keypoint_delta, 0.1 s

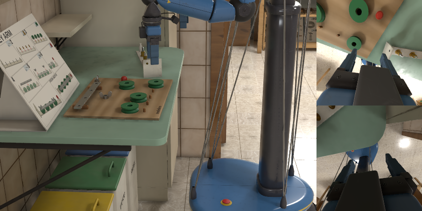R 102 466 2174, 0 100 0, 13 0 99, 94. L -32 501 1753, 0 100 1, -16 -1 99, 72. Base. Camera 597, -1 36 93, 100 2 0

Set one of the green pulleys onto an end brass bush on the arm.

R500500500 L507519452501501496501499496 B500500500
